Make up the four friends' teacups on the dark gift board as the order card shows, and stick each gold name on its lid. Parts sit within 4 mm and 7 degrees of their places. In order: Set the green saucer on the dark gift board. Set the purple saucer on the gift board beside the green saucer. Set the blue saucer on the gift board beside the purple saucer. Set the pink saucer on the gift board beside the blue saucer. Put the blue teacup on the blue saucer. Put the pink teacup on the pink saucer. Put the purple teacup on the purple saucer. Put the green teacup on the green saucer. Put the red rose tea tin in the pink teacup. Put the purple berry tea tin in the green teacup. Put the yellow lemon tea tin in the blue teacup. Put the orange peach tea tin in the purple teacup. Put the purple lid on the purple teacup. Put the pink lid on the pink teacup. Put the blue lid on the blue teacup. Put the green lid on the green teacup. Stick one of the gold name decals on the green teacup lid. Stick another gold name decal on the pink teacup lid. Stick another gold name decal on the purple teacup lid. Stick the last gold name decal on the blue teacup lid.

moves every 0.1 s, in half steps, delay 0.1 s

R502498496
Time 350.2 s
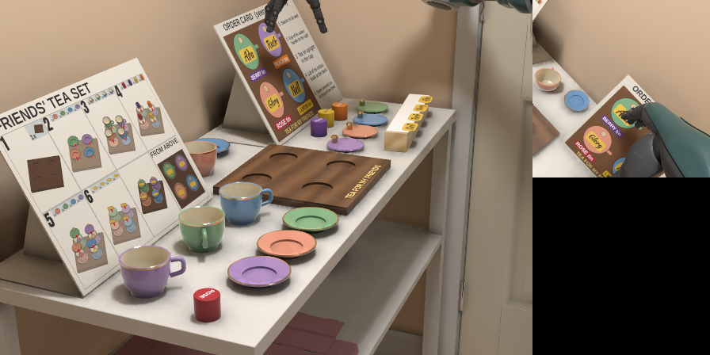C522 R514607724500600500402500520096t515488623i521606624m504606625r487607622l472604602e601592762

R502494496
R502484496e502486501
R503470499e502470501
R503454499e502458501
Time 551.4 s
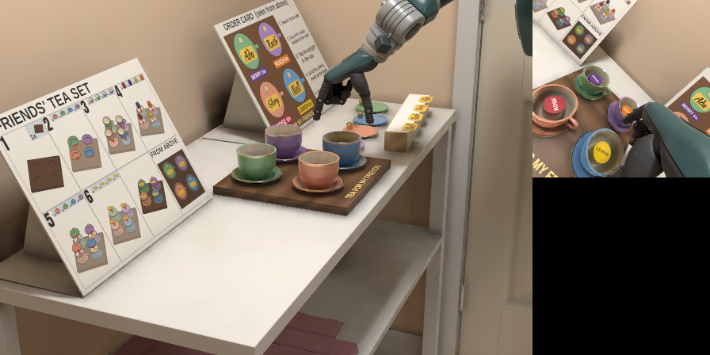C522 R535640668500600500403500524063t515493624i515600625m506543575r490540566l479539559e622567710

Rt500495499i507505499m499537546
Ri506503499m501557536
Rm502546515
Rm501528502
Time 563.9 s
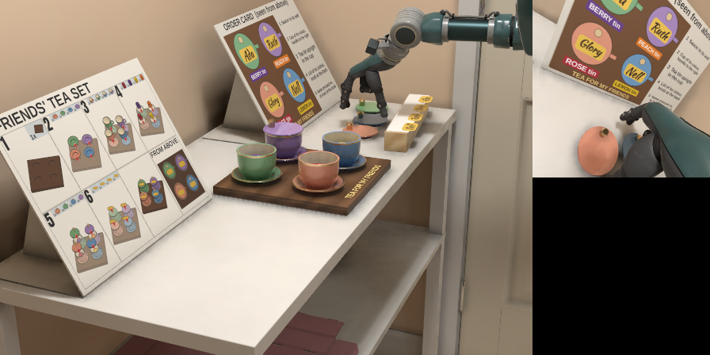C522 R552657733500600499428500569096t515490624i523602625m507603625r490540566l478539560e648602687

hold
hold
hold
R497510492
R492522488
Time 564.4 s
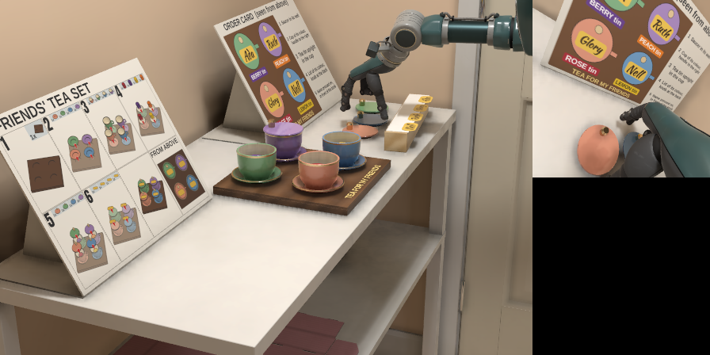C522 R552658732500600500428500569096t515490624i523602625m507603625r490540566l478539560e647603687

R491538485
R491546485
R494540489
R498528495
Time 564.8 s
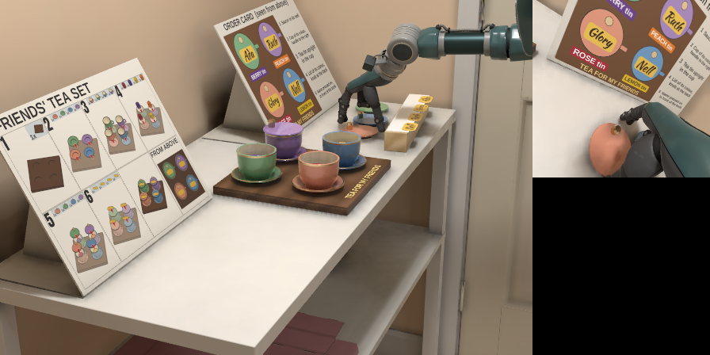C522 R550666730500600499428501569096t515490624i523602625m507603625r490540566l478539560e645607684

R501512498
hold
hold
R501498498t500505501i500499500m500497500
Rt500510501i500493500m500492500
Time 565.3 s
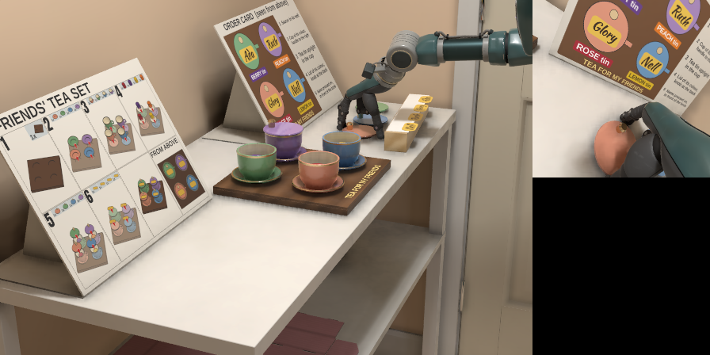C522 R550668730500600500428500569096t515490624i523602625m507603625r490540566l478539560e645608683

Rt500513500i501491500m500488500
Rt500510500i501493499m500488500
Rt499500500i500498500
Rt500503501i499502500m500499500r500500499l501500499
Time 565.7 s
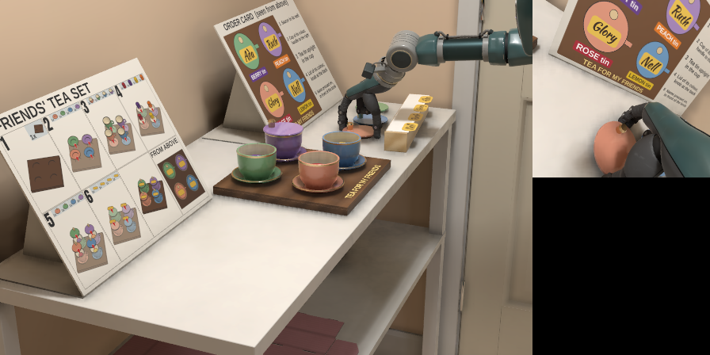C522 R550668730500600500428500569079t516500624i524594625m507594625r490540566l478539560e644608683

Rt500508501i499501500r500500497l501500497
hold
Ri500498500m500496500r500500497l501500497
Rm500494500r500500497l501501497
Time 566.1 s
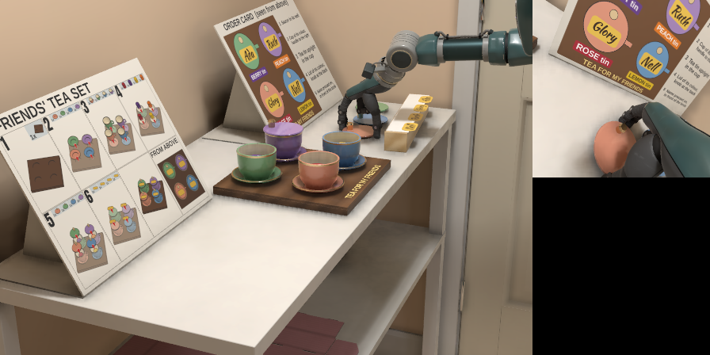C522 R550668730500600500428500569079t516501625i523595625m507596625r490540562l479539556e645608683

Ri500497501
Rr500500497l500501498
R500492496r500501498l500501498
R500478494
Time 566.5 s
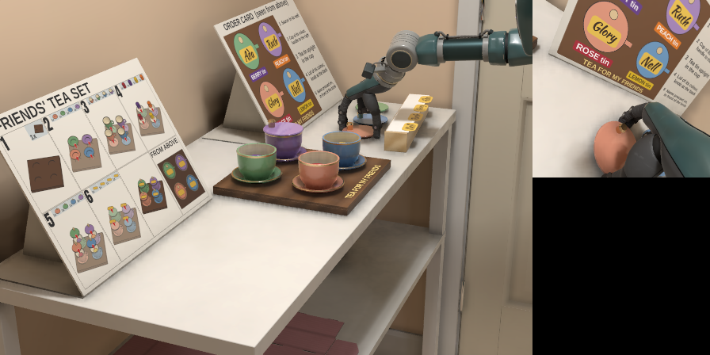C522 R550668730500600500428500569079t516501625i523595626m507595625r490540559l479540553e645608683

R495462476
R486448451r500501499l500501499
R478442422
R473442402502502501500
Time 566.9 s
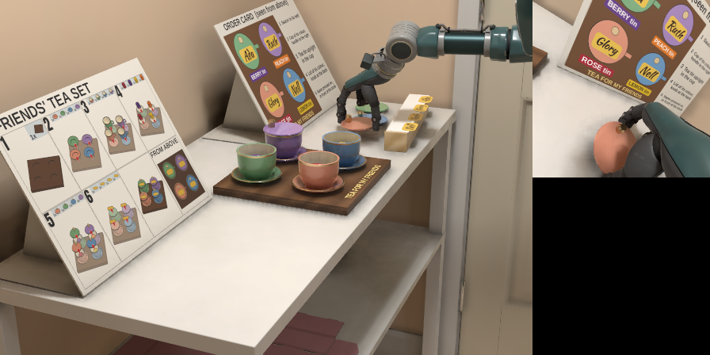C522 R547659722500600500428500569079t516501625i523595626m507595625r490541558l478541552e646608683

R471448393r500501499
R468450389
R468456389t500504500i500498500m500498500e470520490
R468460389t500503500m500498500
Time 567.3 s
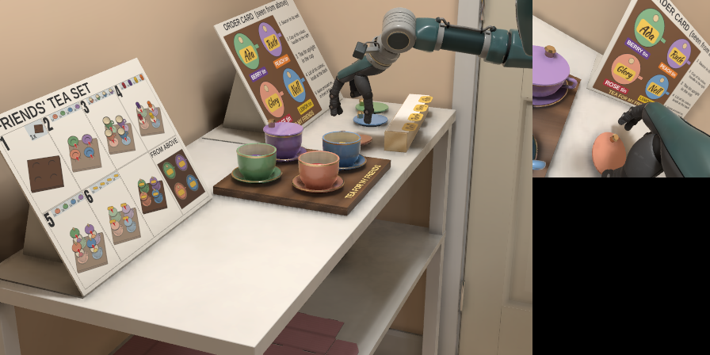C522 R540648697500600501428499570068t516507625i523592626m507590625r490542557l478542552e642613679

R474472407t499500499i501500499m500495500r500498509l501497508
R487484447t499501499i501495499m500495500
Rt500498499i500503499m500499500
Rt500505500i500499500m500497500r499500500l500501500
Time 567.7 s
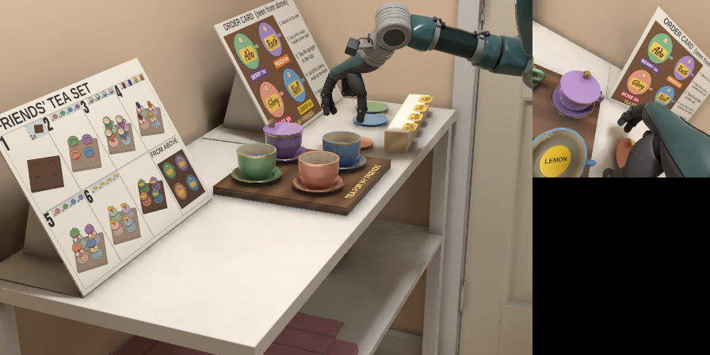C522 R537645688500600500428499570064t515508624i524590625m507585625r490540566l479539560e637616677

Rt500501500i500497500m500499500r499500500l500501500
R501500498t500501500
Rt500497500m500503500r500500501l500500501
R503498503t500491500i500505500m500508500
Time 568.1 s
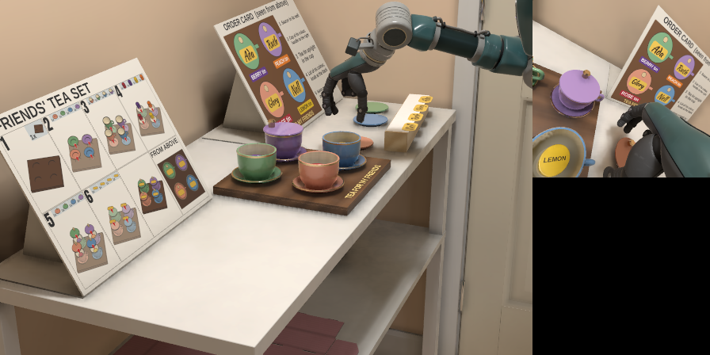C522 R538645688500600500428500570062t515509624i524587625m506585625r490540566l479539560e637616677

R507496514500498500500t500486500i500511500m500513500
R513500531500496500500t500484499i500514500m500516500
R520506547500494500500i500508500
R524520562500494500500i500505500
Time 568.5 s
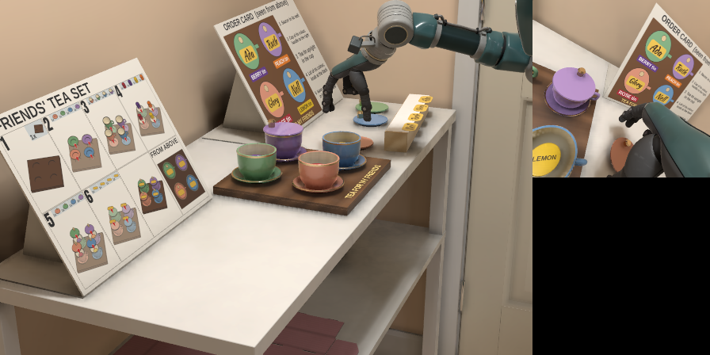C522 R540645694500600500427500568095t515492624i524601626m507602625r490540566l479539560e640613679

R528534572500492500500
R527542570500492500500
R525540565500494500500
R520530547500496500500
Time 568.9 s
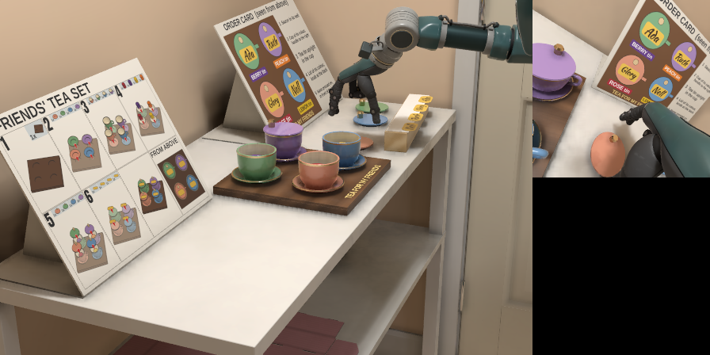C522 R545653708500600500423500564096t515490623i524602626m507603625r490540566l479539560e646608681

R513520531502496501500
R505510513
R503502503
hold
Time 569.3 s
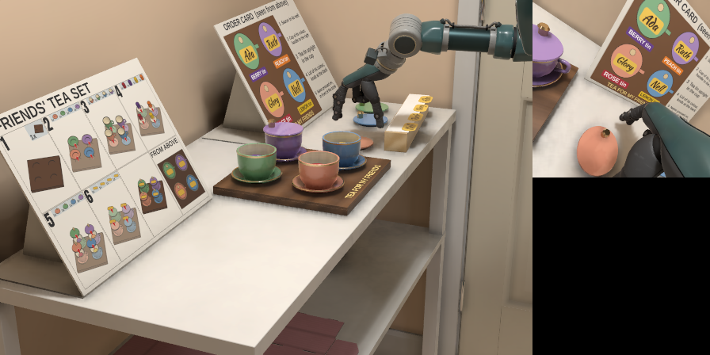C522 R547656713500600500422500563096t515490623i524602626m507603625r490540566l479539560e648607682

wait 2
R497512492
R494526489
R493544486
R493552486
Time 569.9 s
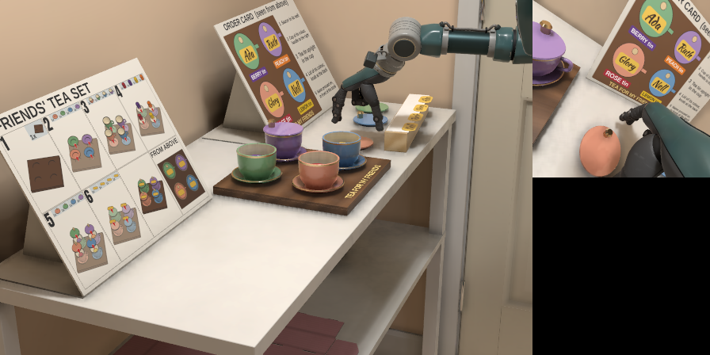C522 R545661712500600500422500563096t515490623i524602626m507603625r490540566l479539560e647609680

R496546490
R500530496500500500500
R501514498
hold
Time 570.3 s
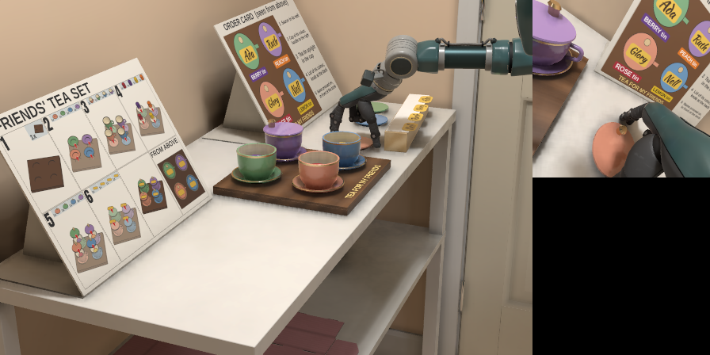C522 R545668710500600500422500563096t515490623i524602626m507603625r490540566l479539560e645612678

hold
Rt500507501i500500499m500497500
Rt500512501i500494500m500492500
Rt500515501i500492500m500488500
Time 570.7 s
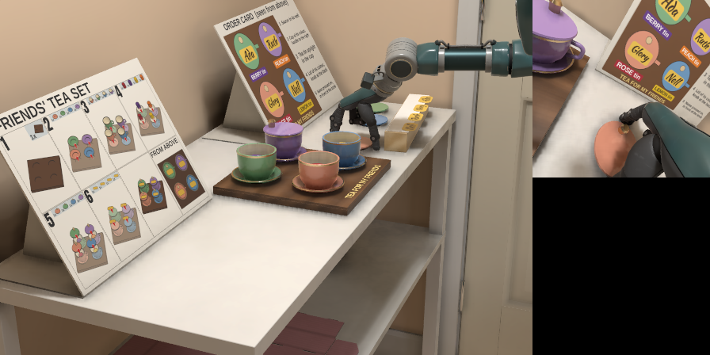C522 R545668710500600500422500563087t515497624i524599626m507600625r490540566l479539560e645612677

Rt500512500i500493499m500488500
Rt500501500i500504499m499500500
Rt500506500i500502500m500499500r500500499l500500499
Rt500508501i499500501m500498500r500500497l500500497
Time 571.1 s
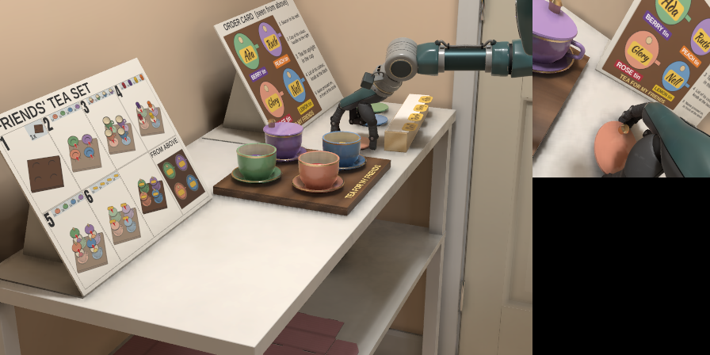C522 R545668710500600500422500563081t515501624i524598625m506596625r490540566l479539560e645612677

Rm500496500l501500497
Rt500508500i500497500m500493500r500500497
Rr500500497l501501498
Rl500500498
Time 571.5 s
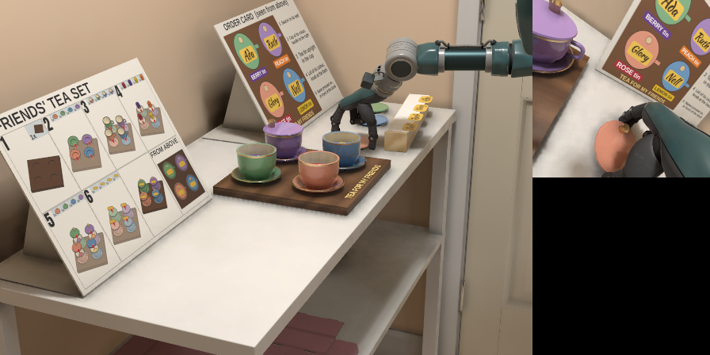C522 R545668710500600500422500563079t515502624i524597626m506596625r490540562l479540556e645612677

Rr500500497l500500498
R502490496l500500498
R500478496
R496456483t499508501r500501498l500501498e503486514
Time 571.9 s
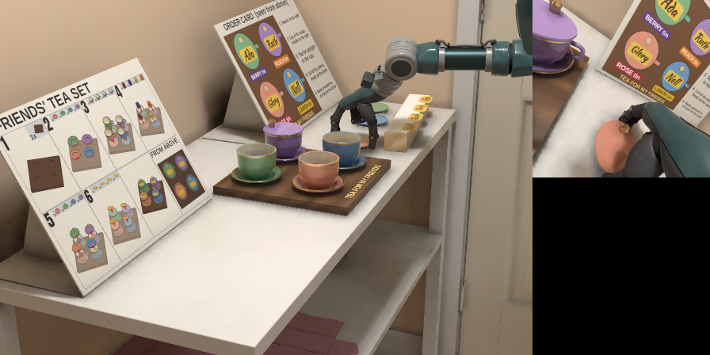C522 R545666710500600500422500563079t515502624i524597625m506596625r490540559l479540554e646612678

R490434466
R484420444500498500500
R479416426r500502499
R476428417500498500500
